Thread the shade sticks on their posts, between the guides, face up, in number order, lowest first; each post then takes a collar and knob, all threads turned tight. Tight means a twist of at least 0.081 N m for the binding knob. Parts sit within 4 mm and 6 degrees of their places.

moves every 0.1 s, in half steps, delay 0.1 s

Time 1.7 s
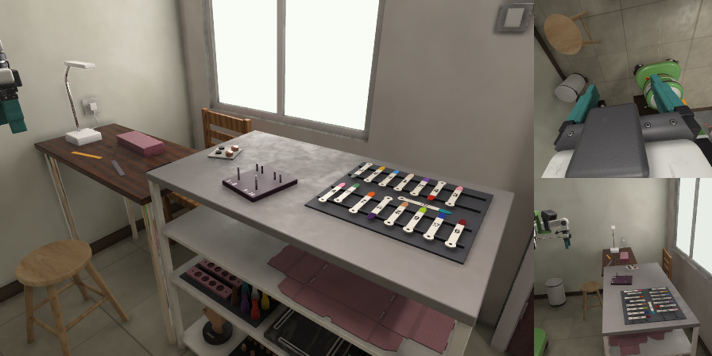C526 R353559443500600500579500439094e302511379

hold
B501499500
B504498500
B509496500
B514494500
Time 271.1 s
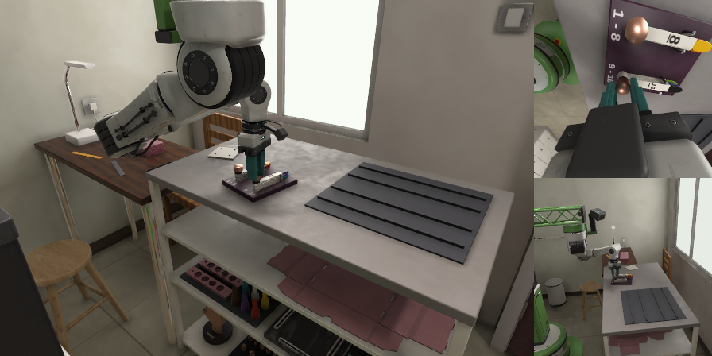C526 R494603466500600500550500587027e416561444

R500500500500526500500
hold
hold
hold
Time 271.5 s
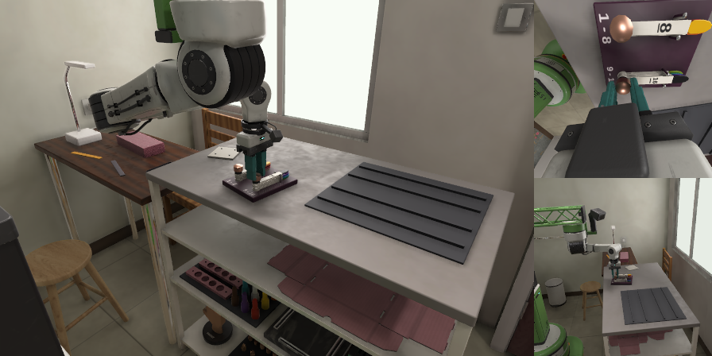C526 R494603466500600500565500576027e413550448

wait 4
R500502500
hold
hold
R500502500500514500500
R500502500500524500500e498484506
R500502500500520500500
hold
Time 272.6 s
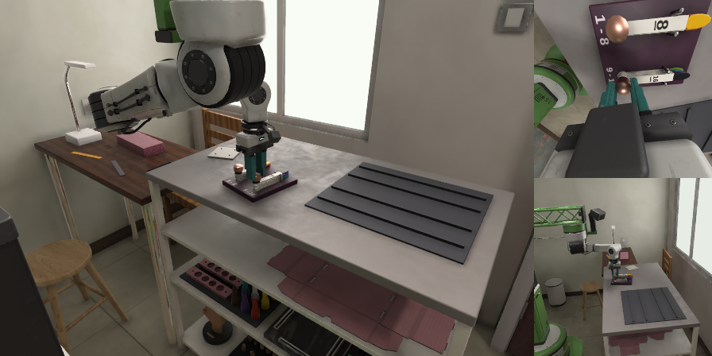C526 R494604466500600500571500571028e413549448

hold
R500500500500514500500
R500500500500526500500
R500500500500522500500
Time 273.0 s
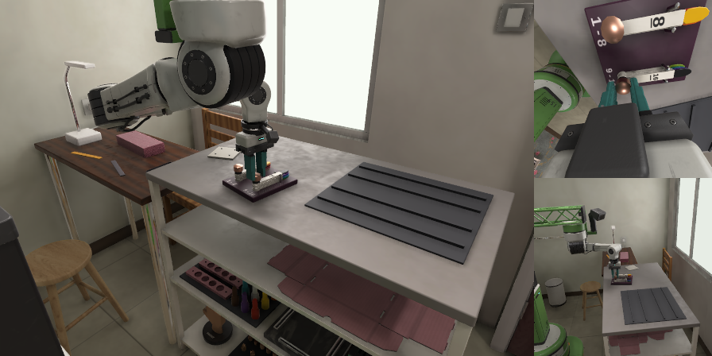C526 R494604466500600500576500566028e413548449

hold
hold
R500500500500514500500
R500500500500524500500
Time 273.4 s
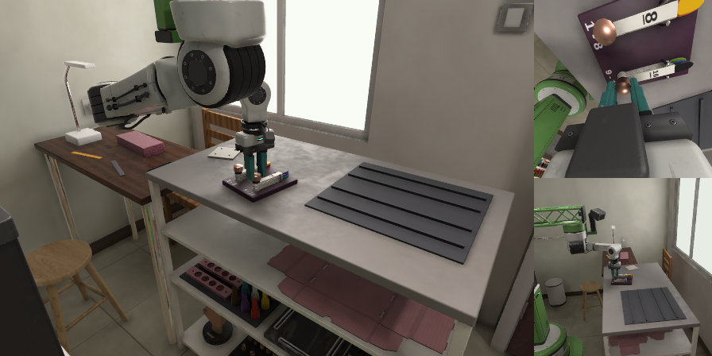C526 R494604466500600500581500558027e413547449

R500500500500520500500
hold
hold
R500500500500500500510
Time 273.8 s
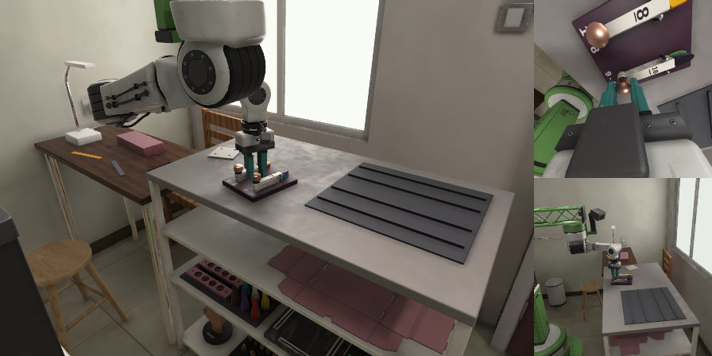C526 R494604466500600500588500548027e412546449

hold
hold
hold
hold
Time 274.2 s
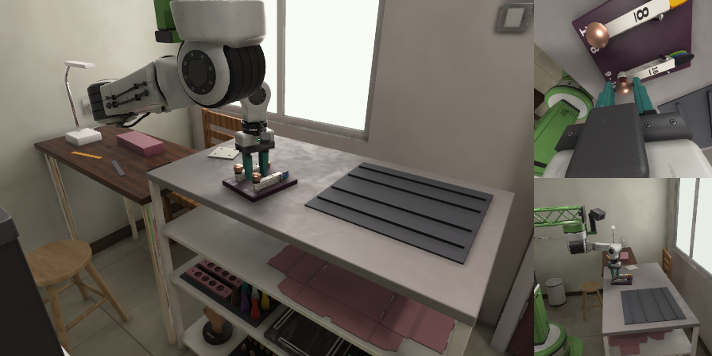C526 R494604466500600500588500548037e412546449

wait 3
R500490500500502502523
R500478500
R500462500
R500450498
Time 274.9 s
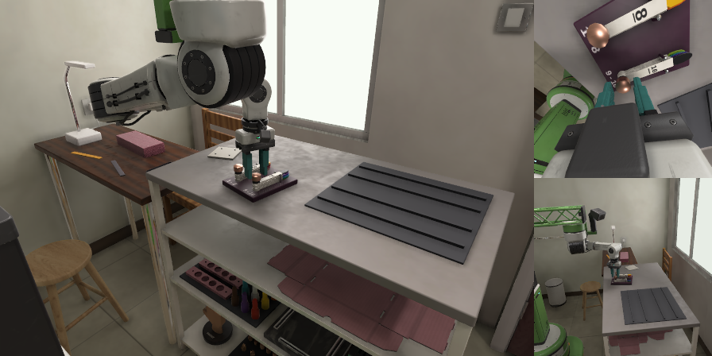C526 R494602466499600500588500547037e413544450

R500438498e497462512
R500434500e499458514
R500442500e501464512
R502458500
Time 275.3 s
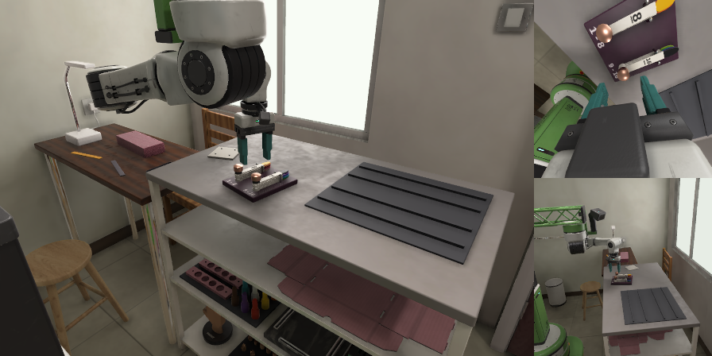C526 R493589466499600500588500547060e412537453

R500474500
R500484500
hold
hold
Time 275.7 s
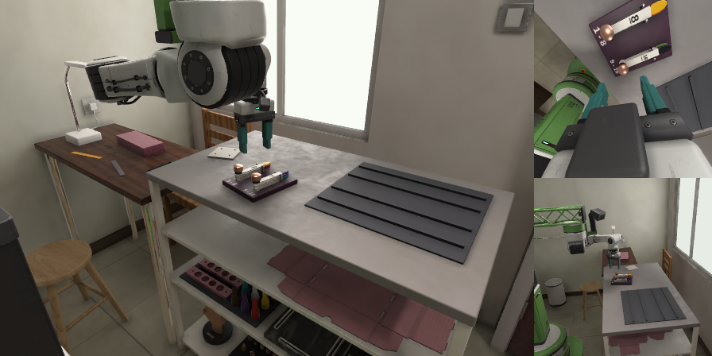C526 R493583466499600500588501548060e413533454

hold
hold
hold
R500498500
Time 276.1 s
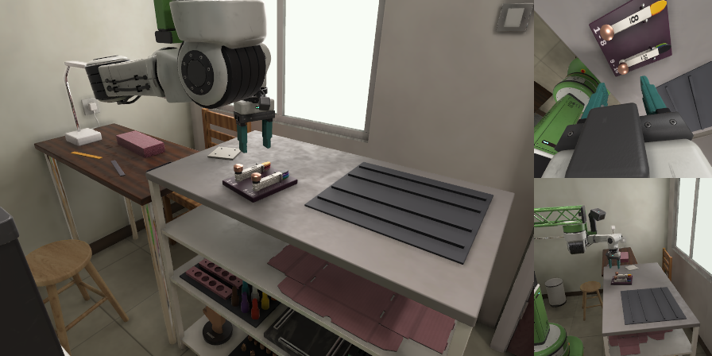C526 R493583466499600500588501547060e413533454

hold
hold
hold
hold
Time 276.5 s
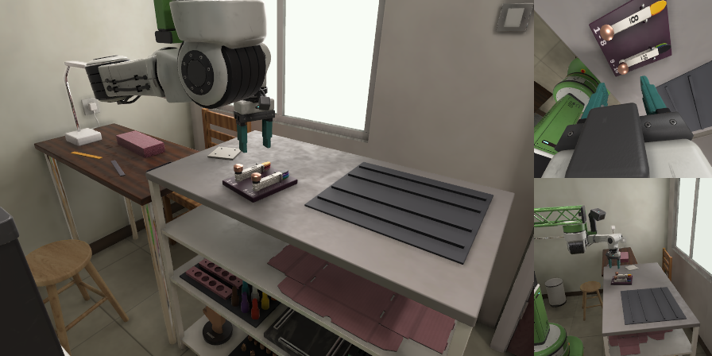C526 R493582466499600500588501547060e413533454

done
